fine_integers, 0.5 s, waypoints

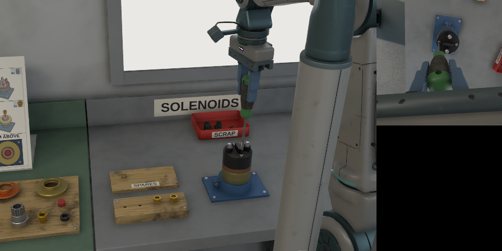R 460 117 279, 0 0 -100, 93 37 0, 31. Base. Camera -546 326 730, 88 -7 -47, -6 -100 3
45954,11749,27916,-17653,-25971,-2,3149,0,0,0

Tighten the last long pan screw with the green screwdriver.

45930,11752,27606,-28874,-12388,1,2180,3,0,5
